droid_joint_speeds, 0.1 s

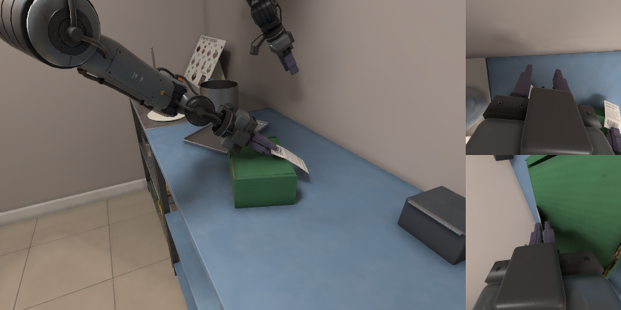R joints -21 9 -62 78 53 -4 107, 252 -25 102, 84 9 -54, -53 -6 -84, 8. L joints 32 73 -87 123 -7 -59 105, 352 336 233, 50 16 -85, 24 -97 -4, 44. Torso joints 743. Base. Camera 182 -647 425, -4 88 -48, 100 3 -2

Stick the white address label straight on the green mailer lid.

[0.00, 0.00, 0.00, 0.00, 0.00, 0.00, 0.00, 0.90, 0.00, 0.00, 0.00, 0.00, 0.00, 0.00, 0.00, 0.53, 0.000, 0.000, 0.000, 0.00]
